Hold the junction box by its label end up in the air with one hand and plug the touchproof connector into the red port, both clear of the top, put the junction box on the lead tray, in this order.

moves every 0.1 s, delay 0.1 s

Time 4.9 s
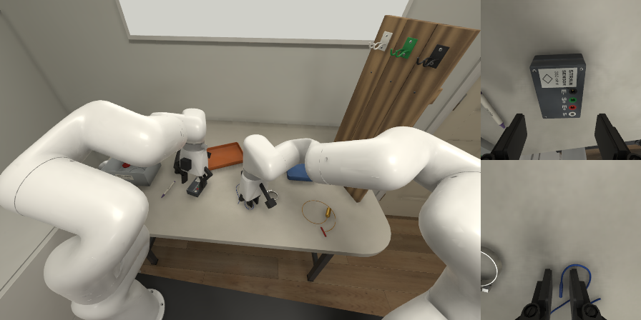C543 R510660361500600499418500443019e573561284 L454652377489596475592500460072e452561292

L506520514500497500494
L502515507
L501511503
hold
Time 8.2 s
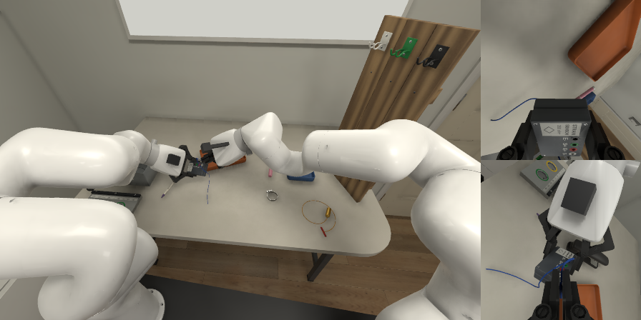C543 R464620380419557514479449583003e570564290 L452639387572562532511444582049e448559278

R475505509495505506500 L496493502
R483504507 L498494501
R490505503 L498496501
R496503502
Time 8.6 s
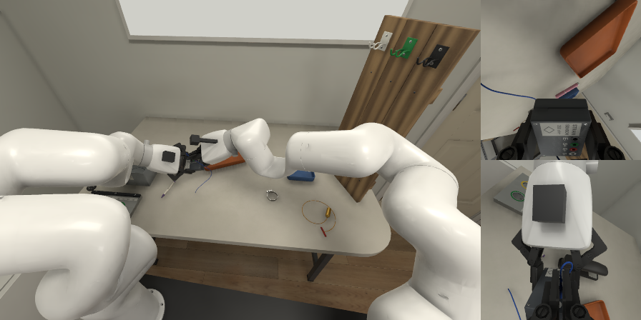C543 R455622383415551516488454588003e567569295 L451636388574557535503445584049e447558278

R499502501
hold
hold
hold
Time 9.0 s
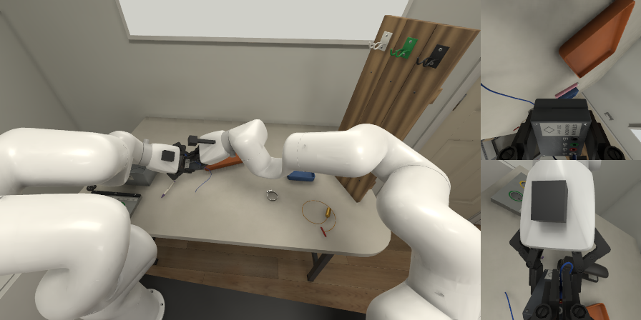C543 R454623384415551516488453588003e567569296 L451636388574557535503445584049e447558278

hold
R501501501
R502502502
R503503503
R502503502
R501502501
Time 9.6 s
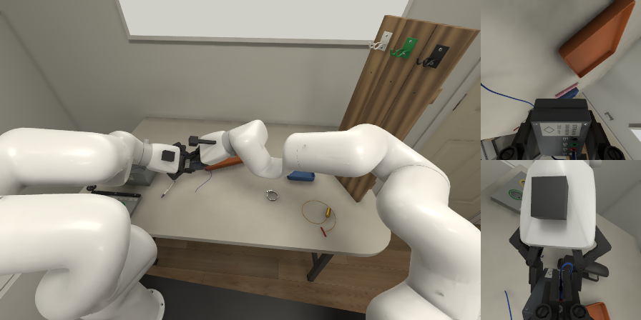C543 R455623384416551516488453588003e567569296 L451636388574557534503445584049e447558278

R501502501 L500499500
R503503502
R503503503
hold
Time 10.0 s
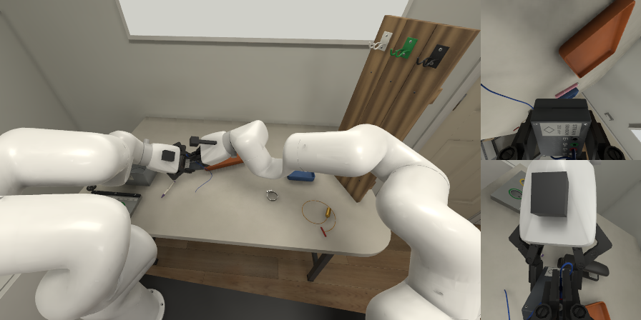C543 R455624385415551516488453588003e568569297 L451636388574558534503446584049e447558278

R502503502
hold
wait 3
R503505503
R505507505
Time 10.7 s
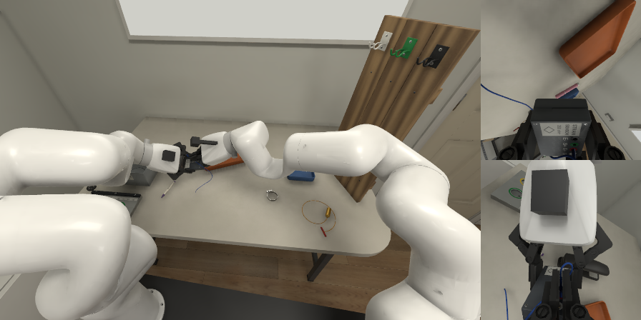C543 R455624385415551516488453588003e568569297 L451636388574558534503446584049e447558278

R507509506
R507510507 L499498499501500499500
R507510507
R507509507500501499500
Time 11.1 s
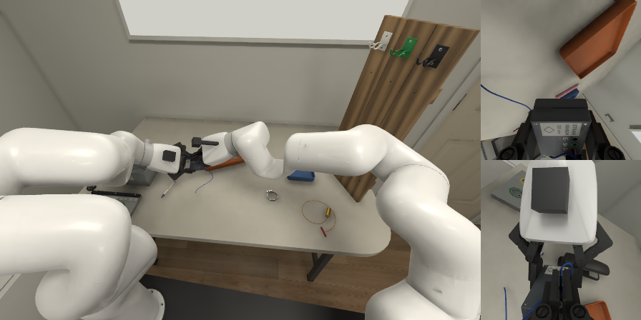C543 R456625385415550515488453588003e568570297 L451637388573558535503446584049e447558278

hold
hold
hold
R502502503
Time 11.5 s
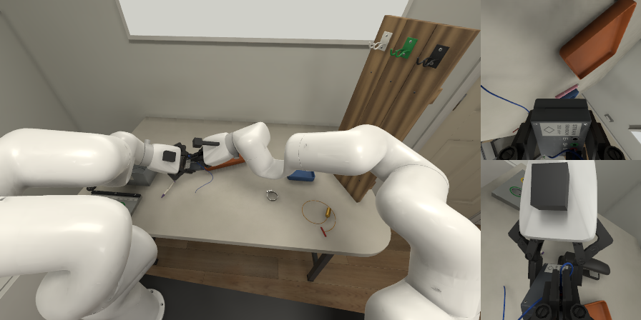C543 R456626385415550515488453587003e568570298 L451637388573558535503446584049e447558278

R499498500
R497496499
R497497499
R498498499
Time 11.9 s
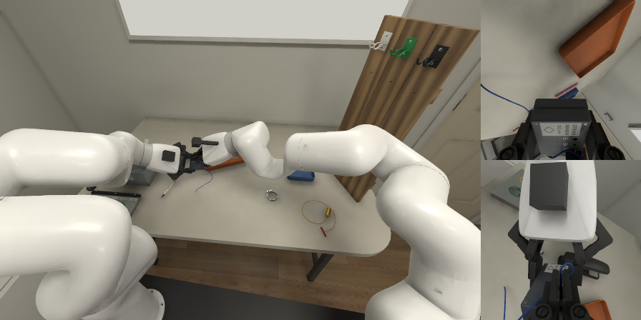C543 R456625385415551516488453588003e568569297 L451636388574557535503445584049e447558278

hold
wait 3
R498498498
hold
hold
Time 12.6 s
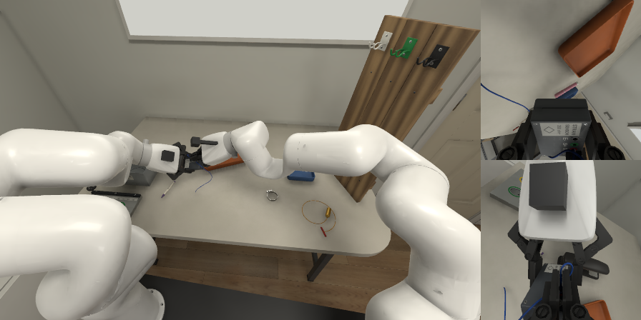C543 R456625385416551516488453588003e568569297 L451636388574557535503445583049e447558278

R499499499
R500500500500499500510
hold
R500501500500500500500
R502502501
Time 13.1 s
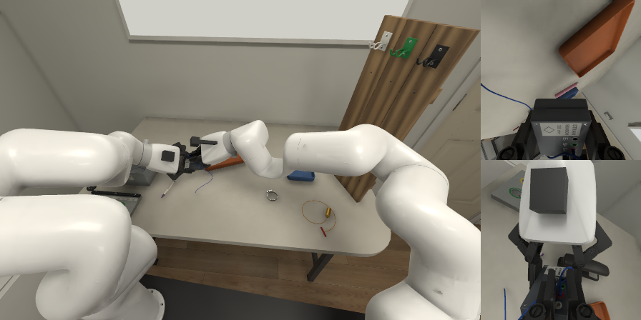C543 R455624385415551515487453587016e568569297 L451636388574557535503445584049e447558278

R502501501
R506496499
R513491497500501499512 L500499501
R528487499501502496500 L504497505499501502500
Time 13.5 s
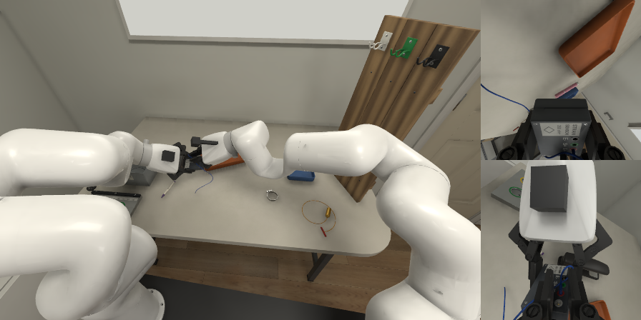C543 R457624384416551515488453588016e569568295 L451636388574557535503445584049e447558278

R542488502501504491523 L508495512497502506500
R552495507501507486500 L516496525494504511500
R552501510501508483512 L523498535492506515500
R544506511501507484500 L525502537491507515500
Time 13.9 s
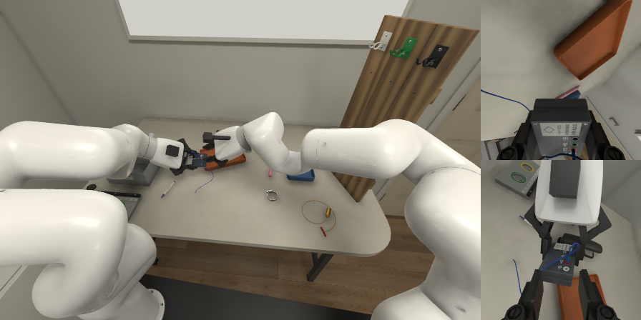C543 R474620386425562523488453588042e574562286 L455635395570566528512451586049e440556284

R541508511501507485500 L522504533493506514500
R536506510501506487500 L520505532494505513500
R532504509501505489500 L522508535494505513500e432518554
R529503508501504491500 L525515538493506514500
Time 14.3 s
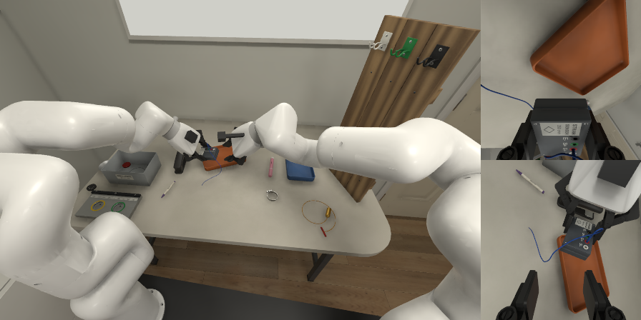C543 R490622390441575530487454588050e576560282 L464637408558581513528465589049e413559302

R522502505500503494500 L526526537491508516500
R514500503500502497500 L524531535491508517500
L519533530492507516500
R503499500500500499500 L516531522493506514500
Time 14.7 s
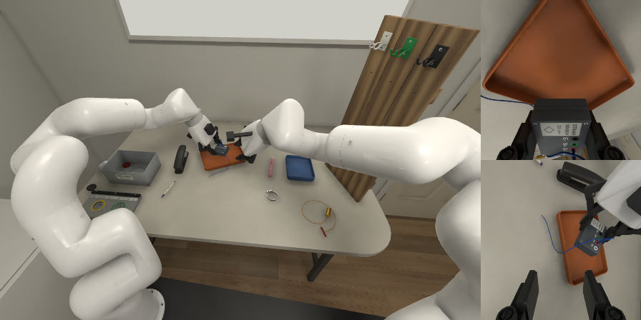C543 R498623392448579533487455588050e577559280 L474646423540592497543484589049e412574329

L511526517494504511500
L508522512495504509500
L504516507497503506500
R499500500 L503509504498502504500
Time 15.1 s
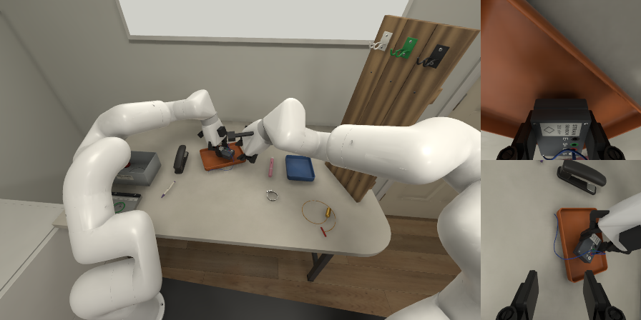C543 R499623392448579533487455588050e576559280 L478656430526596487550498587049e420585341

L501505502
hold
R500500500
hold
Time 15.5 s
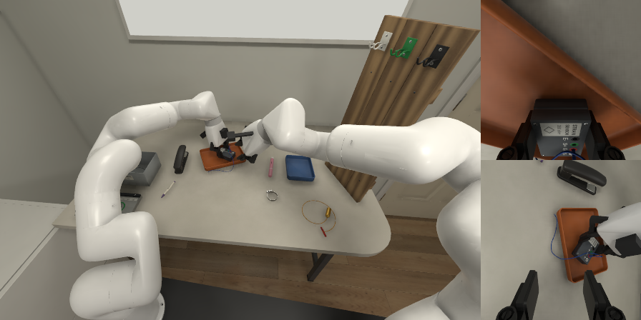C543 R498623392448579533487455588050e576559280 L478658431524596486551500586049e421587342

hold
hold
hold
R501501501
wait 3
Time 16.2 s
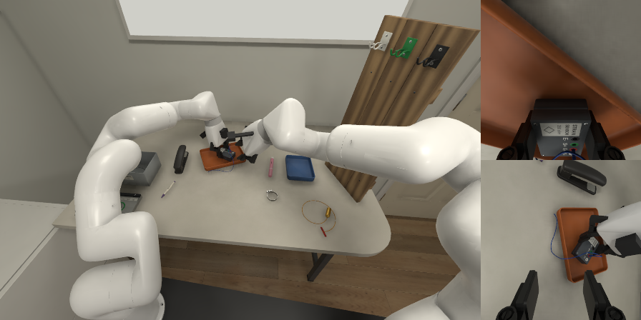C543 R499623393448579533487455588050e576559281 L478658431524596486551500586049e421587342

hold
L500501500500500500523
hold
hold
hold
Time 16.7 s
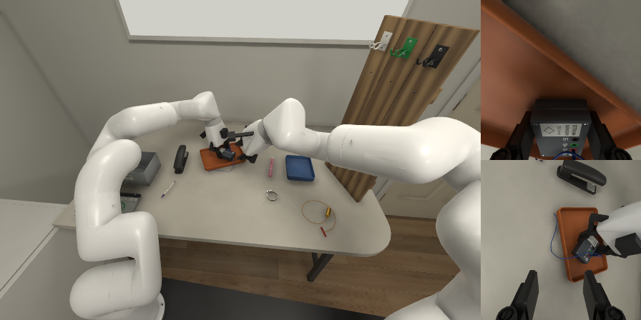C543 R499623393448579533487455588050e576559281 L478658431524596486551500586072e421587342

L500499500
L499493500
L496484501
L490469501
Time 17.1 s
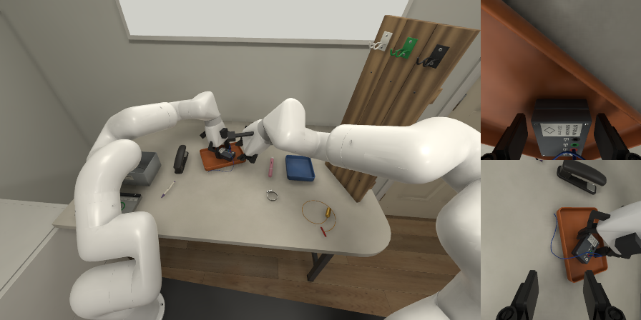C543 R499623393448579533487455588050e576559281 L478657430524596486551500586072e421586341

L482458499
L473454496
L468460493e486486488
L469468492
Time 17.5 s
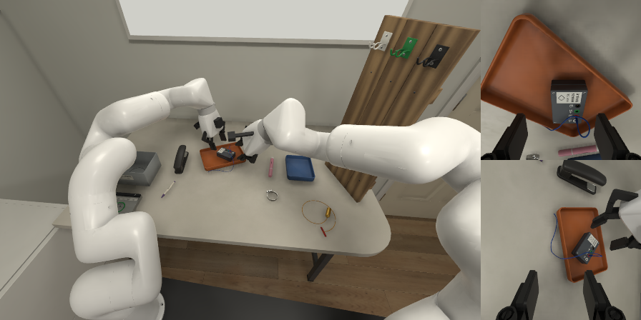C543 R499623393448579533487455588050e576559281 L470640430524596486551500586072e418581337

L475475494
L485482495
L490489498
L496495499
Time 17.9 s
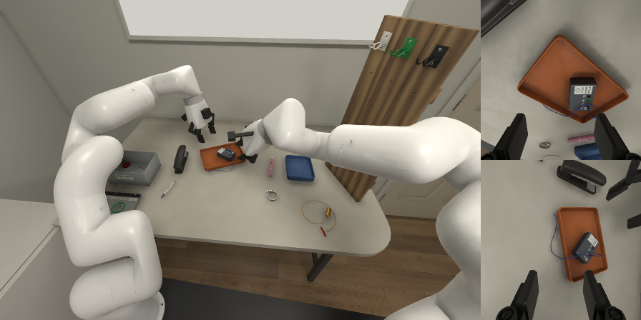C543 R499623393448579533487455588050e576559281 L461631427524596486551500586072e416578334

hold
hold
L500501500
hold
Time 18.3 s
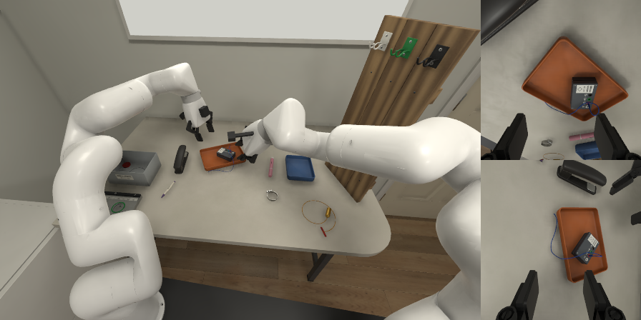C543 R499623393448579533487455588050e576559281 L460630427524596486551500586072e416578334

hold
hold
hold
hold
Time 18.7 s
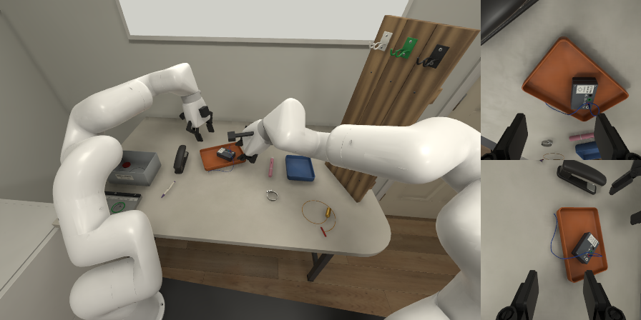C543 R499623393448579533487455588050e576559281 L460630427524596486551500586072e416578334

hold
hold
hold
hold
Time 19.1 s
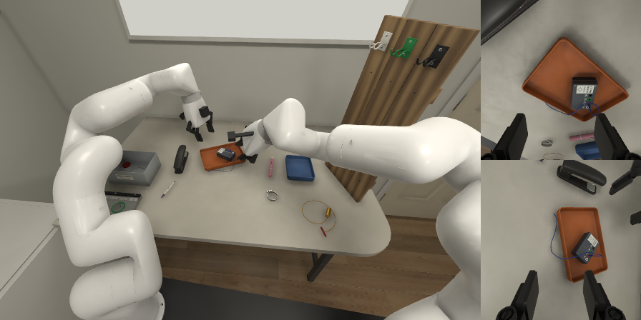C543 R499623393448579533487455588050e576559281 L460630427524596486551500586072e416578334

done
